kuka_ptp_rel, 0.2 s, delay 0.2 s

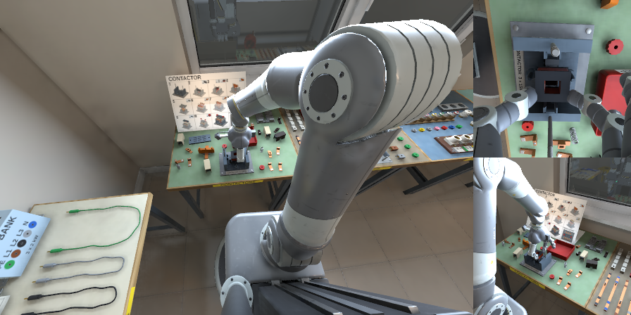R joints 1 9 18 126 -16 52 3, 456 116 83, 2 2 -100, 100 4 2, 39, tips 0 -32 175, 30 98 175, 0 30 177, -30 95 177. Torso joints 645. Base. Head -3 56. Camera 11 153 703, 56 -3 -83, -6 -100 0

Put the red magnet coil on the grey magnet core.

PTP_REL {A1 -0.13, A2 0.50, A3 -0.05, A4 0.26, A5 -0.01, A6 -0.89, A7 0.54}
GRIP(24.0)
